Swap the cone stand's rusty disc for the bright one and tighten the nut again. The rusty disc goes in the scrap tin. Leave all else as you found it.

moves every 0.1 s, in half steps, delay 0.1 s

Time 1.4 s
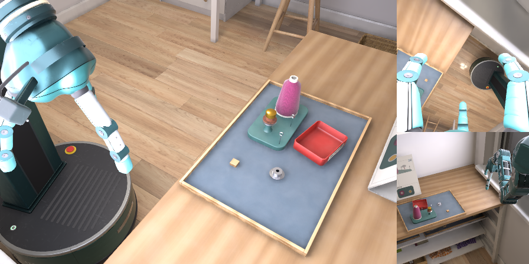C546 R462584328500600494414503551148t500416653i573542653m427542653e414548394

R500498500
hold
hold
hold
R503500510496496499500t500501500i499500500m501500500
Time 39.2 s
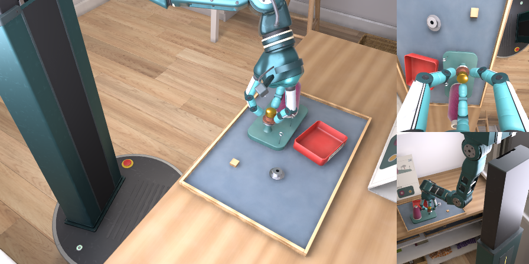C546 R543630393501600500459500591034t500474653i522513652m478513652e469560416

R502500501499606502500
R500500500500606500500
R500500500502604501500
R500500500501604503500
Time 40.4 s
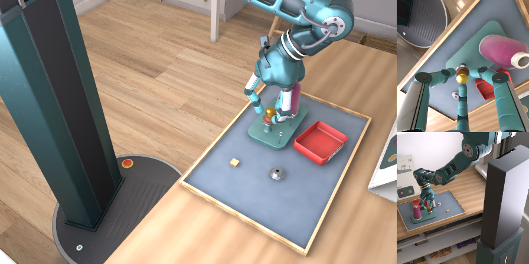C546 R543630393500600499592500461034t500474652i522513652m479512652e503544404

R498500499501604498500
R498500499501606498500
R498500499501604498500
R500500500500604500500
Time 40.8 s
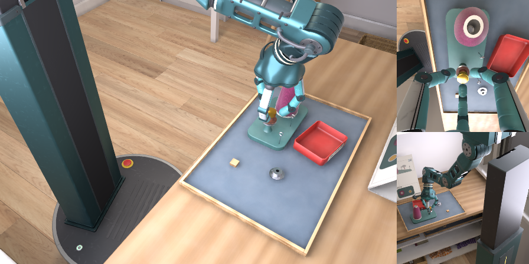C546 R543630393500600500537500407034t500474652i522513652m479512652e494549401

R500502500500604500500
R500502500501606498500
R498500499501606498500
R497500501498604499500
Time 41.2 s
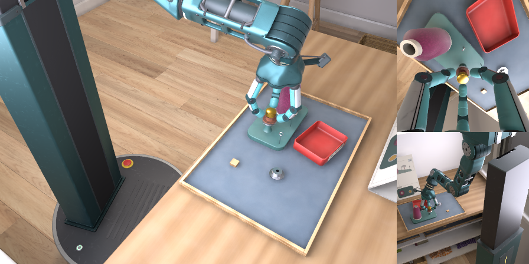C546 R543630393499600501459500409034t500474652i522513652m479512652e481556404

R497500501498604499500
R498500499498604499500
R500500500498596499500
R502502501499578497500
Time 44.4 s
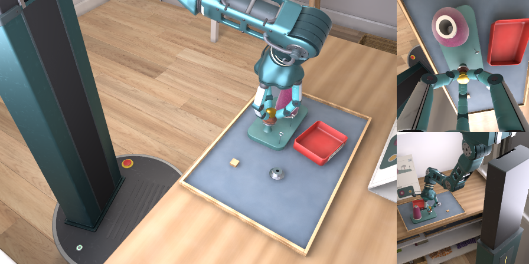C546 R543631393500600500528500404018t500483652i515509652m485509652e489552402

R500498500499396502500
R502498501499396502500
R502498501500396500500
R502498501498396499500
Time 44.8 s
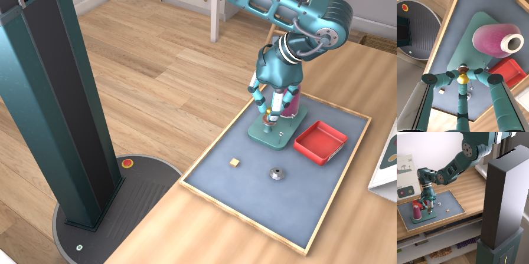C546 R543631393500600500587501452018t500483652i515509652m485509652e501544402

R502498501498396499500
R502498501500396500500
R502498501500396500500
R502498501498396499500
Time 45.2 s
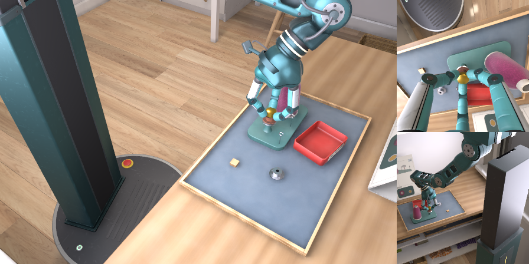C546 R543630393499600501596500528018t500483652i515509652m485509652e502545408

R499498502499396497500
R499498502499396497500
R499498502499396497500
R499498502501396498500
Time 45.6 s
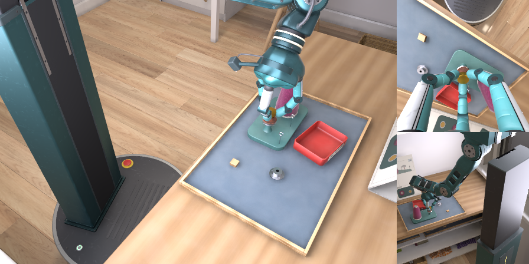C546 R543630393500600500548500587018t500483652i515509652m485509652e490553414

R499498502501396498500
R499498502499394497500
R499498502499394497500
R499498502501396498500
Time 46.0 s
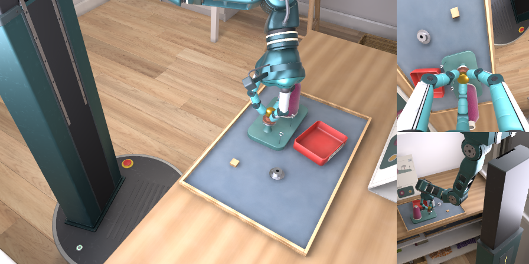C546 R543630393499600500472500596018t500483652i515509652m485509652e476559416

R497498501501398498500
R497498501501414496500
R498498499501434496500
R500498500501462496500
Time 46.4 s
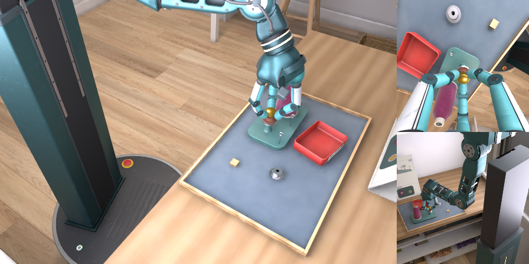C546 R543630393499600499417500556018t500483652i515509652m485509652e465561416

hold
hold
hold
R500498500500502500500t500505498i494496497m506497497
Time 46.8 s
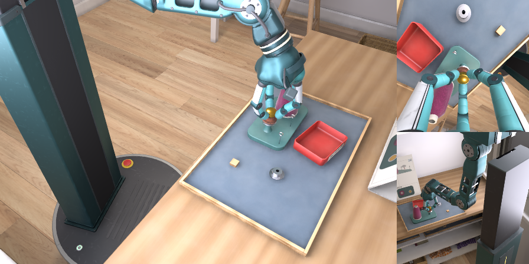C546 R543630393501600500411501547018t500483652i515509652m485509652e464561416

R498498499500504500500t500499500i499500500m501500500
R498498499500510500500i501500500m499500500
R500498500500522500500t500499500i501501500m499501500
R500500500502540501500t500499500i502501500m498501500
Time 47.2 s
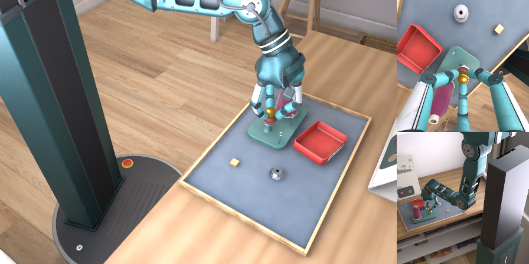C546 R543630393501600500414501552021t500481653i516510653m483510652e464561416

R500500500502558501500t500498500i502501500
R499500502500580500500t500493500i505503500m495503500
R499500502499598502500t500495500m496502500
R502498501500604500500
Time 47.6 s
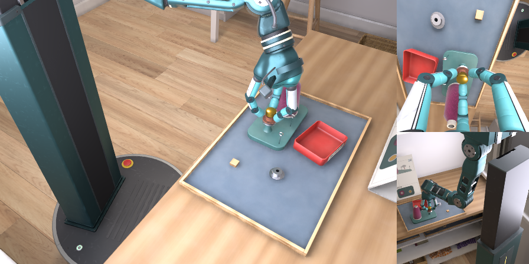C546 R542630393500600500450500587030t500476653i520511653m480512652e468561416

R504498501500606500500
R502500501499606502500
R500500500499606502500
R500498500502604501500
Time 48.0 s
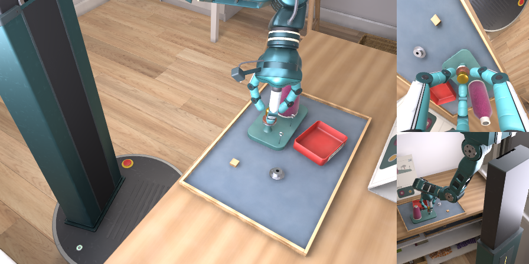C546 R543630393501600499528500596034t500475653i522513653m478513652e481557416

R500498500502604501500
R502498501501606503500
R503500499501606503500
R501500498502604501500
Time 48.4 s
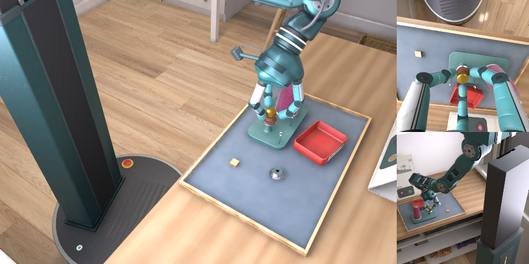C546 R543630393500600499588500548034t500475653i522513653m478513652e496550412

R498498499502604501500
R500498500500604500500
R501498498500604500500
R499498497500606500500
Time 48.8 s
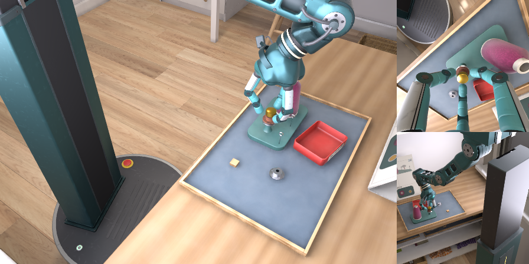C546 R543630393500600499596500471034t500475653i522513653m478513652e502544405

R498500499501606498500
R500502500501604498500
R500500500503604499500
R498500499501606498500
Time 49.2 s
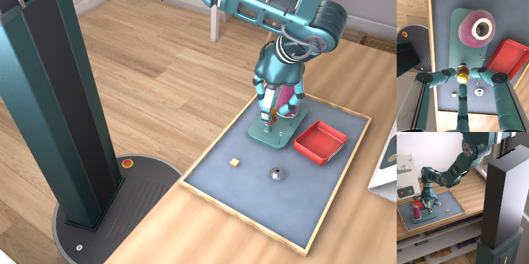C546 R543630393499600500546500411034t500475653i522513653m478513652e496548401

R498500499500606500500
R498500499500604500500
R498500499501604498500
R499500502499604497500
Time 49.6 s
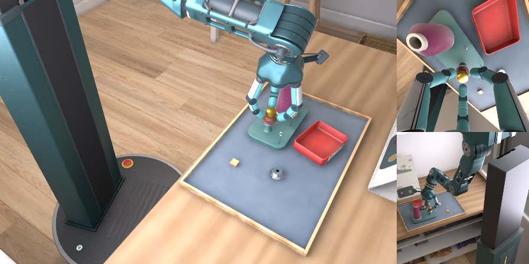C546 R543630393499600500469500405034t500475653i522513653m478513652e482555404

R499500502498604499500
R498500499500604500500
R498500499498602499500
R500500500498588499500
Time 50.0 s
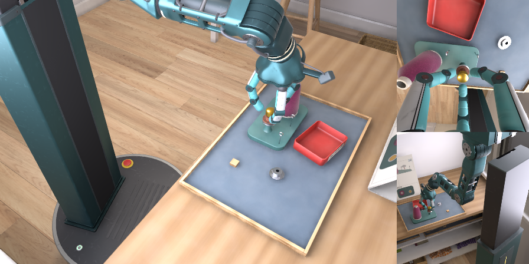C546 R543629393499600501410500456034t500475653i522513653m478513652e469560410

R502500501499566497500
R502500501499536497500
R500500500498512499500
hold
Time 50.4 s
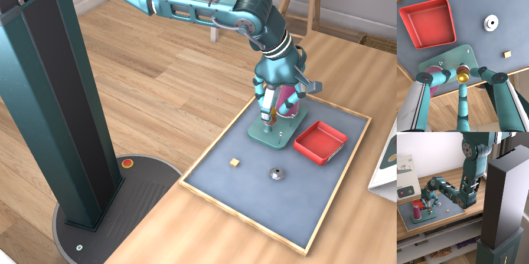C546 R543629393501600501400501495034t500475653i522513653m478513652e464561414

hold
Rt500504500i496498500m502499500
Rt500506500i495497500m504498500
R497502501500498500500t500506500i495497500m504498500
R499500502500496500500t500506500i494497500m504498500
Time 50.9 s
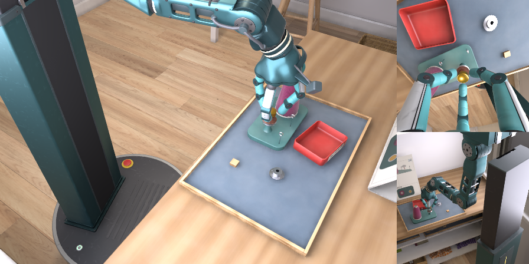C546 R543629393501600500400501495028t500479653i519511653m480512652e464561414

R500500500500486500500t500501499i494497499m504497500
R500500500500474500500i498499499m504497500
R500500500500454500500t500502499i497498499m501500500
R500500500499434502500t500507498i493496497m504498498
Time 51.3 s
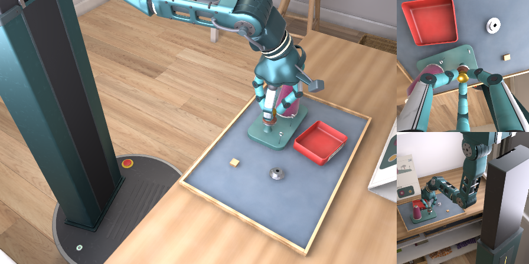C546 R543629393501600500401501484021t500481653i516509654m484509653e464561414

R500500500501416503500t500511496i488493494m509495495
R500500500502402501500t500512495i485491492m512493493
R500500500500396500500
R500498500500396500500
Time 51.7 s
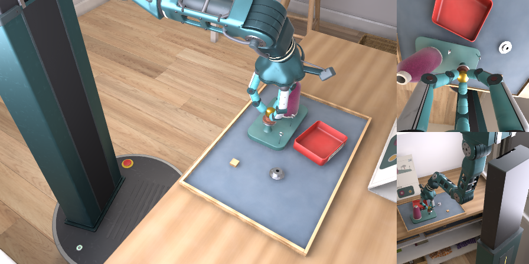C546 R543629393500600500428500431019t500482653i515509653m485509652e472559409

R500498500502396501500
R501498498502396501500i486491492
R500498500499396502500
R500498500499396502500
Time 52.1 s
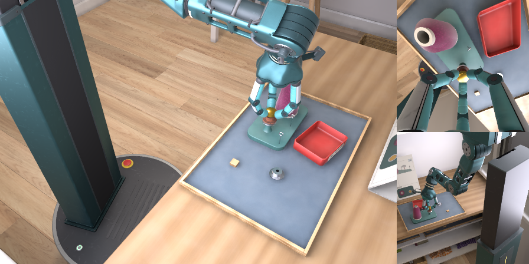C546 R543629393500600500498500400018t500482653i515509653m485509652e485554403

R500498500500398500500
R500498500500398500500
R500498500499396502500
R500498500499396502500
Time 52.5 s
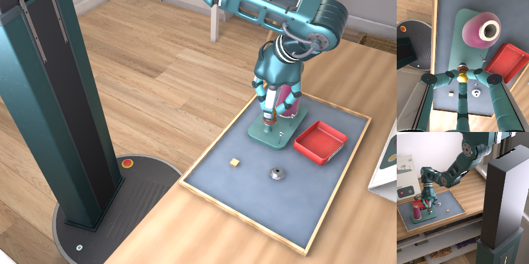C546 R543629393501600500569499428018t500482653i515509653m485509652e497547402

R500498500499396502500
R500498500500396500500i487491492m510493494
R500498500500396500500i487491492
R500498500498396499500i487491492
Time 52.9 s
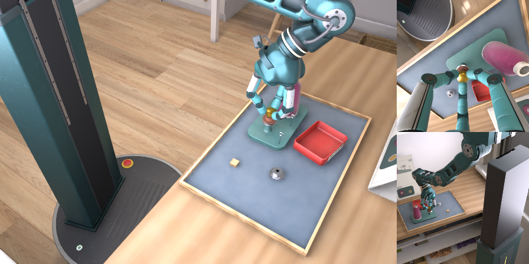C546 R543629393500600500600500499018t500482653i515509653m485509652e501545407

R500498500498398499500i487491493
R500498500498398499500i487491493
R500498500498396499500i487491493
R500496500500396500500i487490493m510493495
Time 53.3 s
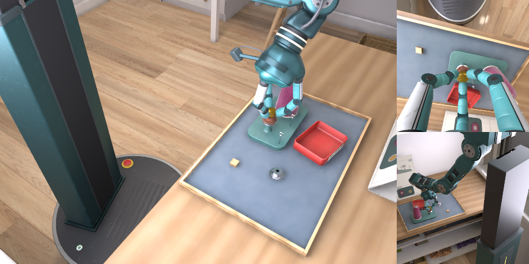C546 R543629393500600500572500570018t500482653i515509653m485509652e493551413

R500496500500396500500i487490493m510493495
R500498500498396499500i487490492
R500498500499396497500i487490492m510493494
R499498502501396498500i487490492m510493494
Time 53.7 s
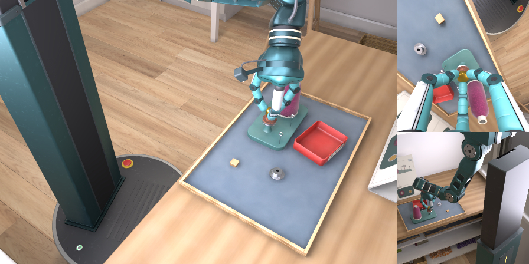C546 R543629393500600500501500600019t500482653i515509653m485509652e479558416

R499498502501398498500i487490492m510493494
R498500499500400500500i487490493m510493495
R499500497500414500500i488490493m511493494
R499500497501434498500i488490493m511493494
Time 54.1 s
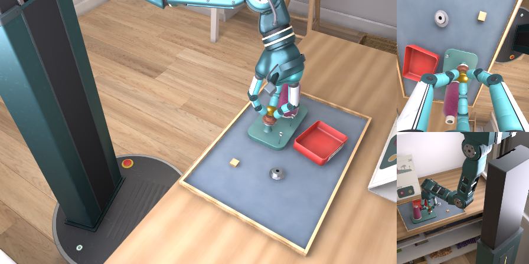C546 R543629393500600500431500572018t500482653i515508653m484509652e466561416

R498498499501462498500i488490493m511493494
R498494499i488490493m511492494
R499490502t500510496i490491494m509493495
R499490502t500508497i492492496m507495497
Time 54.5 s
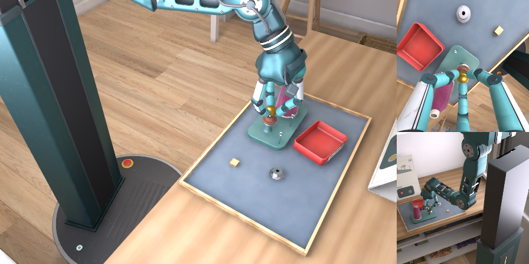C546 R543628393501600500411500546018t500482653i515508653m484509652e463561416

R500494500i492492495m507495496
Rt500509496i492492495m507495496
Ri491492495m507494496
Ri492492495m507494496
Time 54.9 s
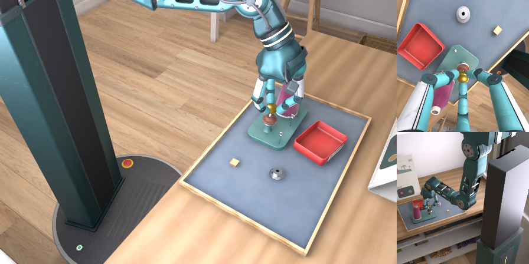C546 R543627393500600500412500547019t500482653i515509653m484509652e463561416

Ri492492495m507494496
Ri492492495m507494496
Ri492492495m507494496
Ri492492495m507494496
R498498499i492492495m507494496
R496486499500502500500i492492495m507494496
R489478496500504500500i492492495m507494496
R471486491500506500500i492492495m507494496
R455506485500508500500i492492495m507494496
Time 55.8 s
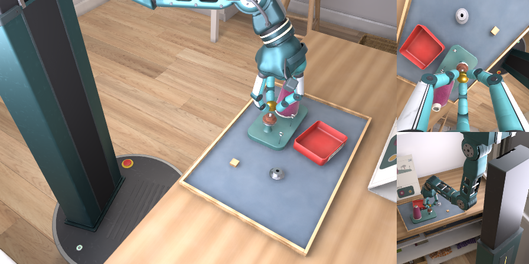C546 R542624393501600500412500548019t500482653i515509653m484509652e462562416

R442530478499512502500i492492495m507494496
R437548475499514502500i492492495m507494496
R445562481500514500500i492492495m507494496
R460566487500512500500i492492495m507494496
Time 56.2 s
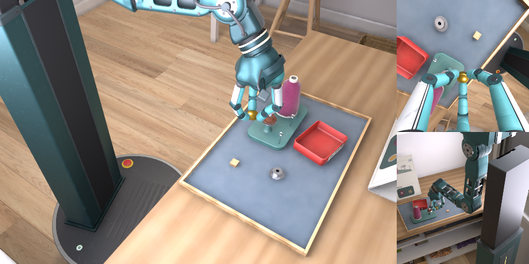C546 R530629388500600500417500555019t500482653i515509653m484509652e453562418

R478558491498508499500t500509496i491492495m507494496
R491544496498506499500t500510495i490491494m509493495
R498530499t500511495i489490494m510492495
R500520500t500510496i490491495m509493496
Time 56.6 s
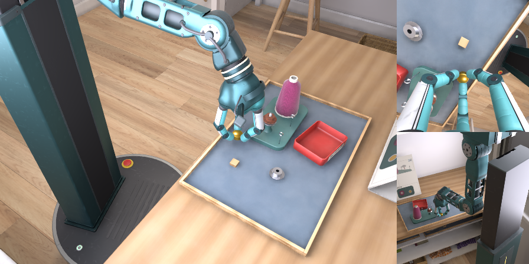C546 R524642386500600500421500561019t500483653i515509653m484509652e452562419

R500512500t500508497i492492496m507494497
Rt500509496i492492495m507494496
Ri492492495m507494496
Ri492492495m507494496
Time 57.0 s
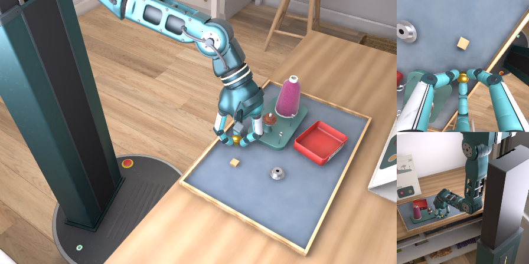C546 R524645386500600500421500561019t500483653i515509653m484509652e453562418

Rt500507497i494494496m505495497
Rt500502499i498498499m502498499
Rt500499500i501500500m499500500
Rt500499500
Rt500498500i501501500m498501500
Rt500498500i502501500m498501500
Rt500494500i506504500m495503500
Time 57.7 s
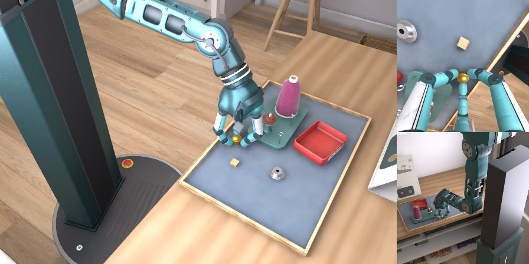C546 R524645386500600500421500561023t500480653i517510653m482510652e453562418

Rt500491499i510506499m492505500
Ri508504499m494503500
Rt500496500
R500496500
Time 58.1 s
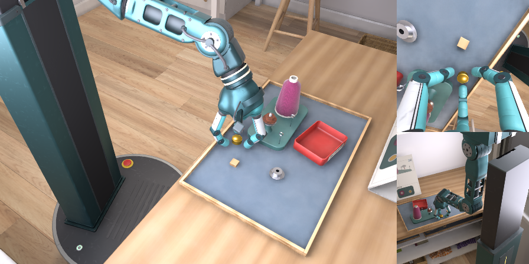C546 R524645386500600500421500561041t500471652i525514652m475514652e453562418

R500482500
R502464501
R513444505
R528430511i499500500
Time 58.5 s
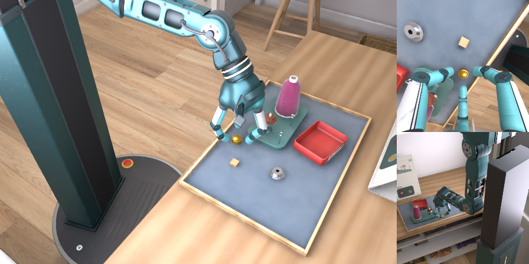C546 R525639386500600500421500561042t500471653i526515652m475515652e451562419

R551430518
R568442524
R568468524
R558492522
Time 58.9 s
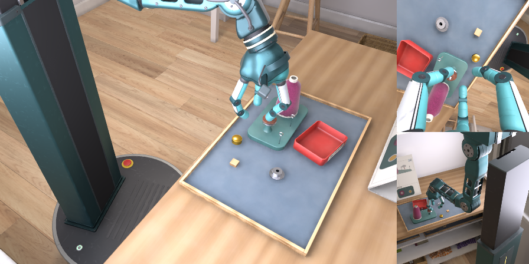C546 R536626391501600500421501561042t500470653i525515652m475515652e457562417

R534514513
R513524505
R502518501
hold
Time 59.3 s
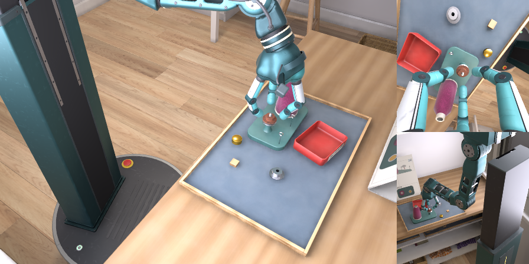C546 R543629393500600500421500561042t500470653i525515652m475515652e464561416

hold
hold
hold
R500504500t500506500i496498500m504498500
R500510500
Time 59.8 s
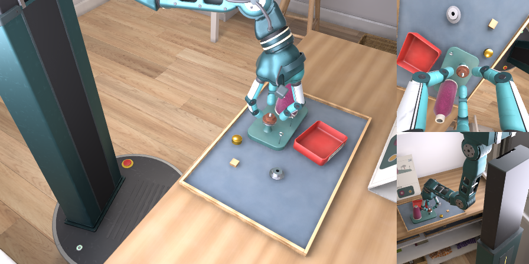C546 R543629393500600500421500561041t500471653i525515652m475515652e464561416

R500512500t500506500i496498500m504498500
R501514498t500506500i496498500m504498500
R501514498t500506500i496498500m504498500
R500510500t500506500i496498500m504498500
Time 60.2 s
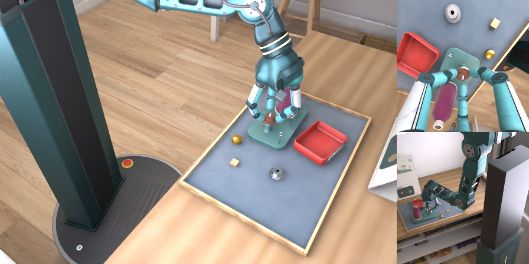C546 R543632393500600500421500561028t500479653i520512652m480512652e465561416

R499506502t500506500i496498500m504498500
Rt500506500i496498500m504498500
R500500500t500501499i496498500m504497500
Rt500500499i496498500m504497500
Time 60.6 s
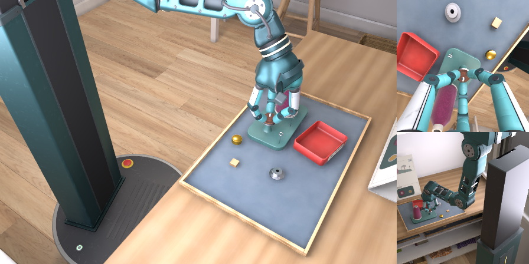C546 R543633393501600500421500561017t500485653i516509652m484509653e465561416

Rt500503499i499500500m501499500
Rt500507498i496497498m505497497
Rt500509497i493496496m507496496
R500500500
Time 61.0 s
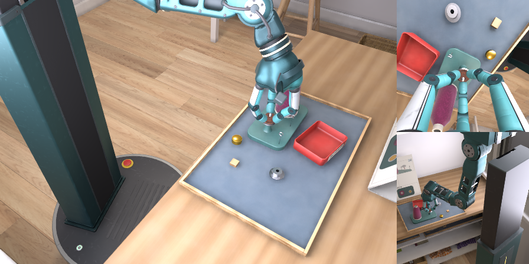C546 R543633393500600500421500561016t500486653i515509653m485509653e465561416

R500488500t500507497
R499476502i495497497
R500462500500502500500t500506497m507495496
R505456498
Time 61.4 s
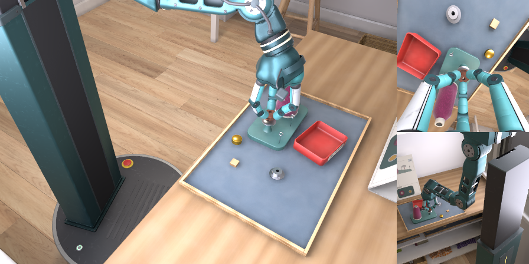C546 R543630393500600500421500561014t500486653i514508652m485509653e465561416

R527462491500506500500
R554476482500510500500
R578496475500512500500
R591514471500512500500
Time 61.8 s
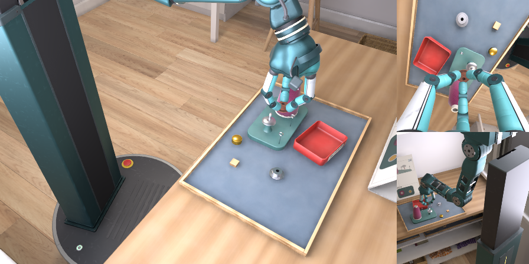C546 R551623390501600500425500566014t500486653i514508652m485508652e470560415

R585528473500512500500
R568536479500512500500
R541538488
R517534494499504497500
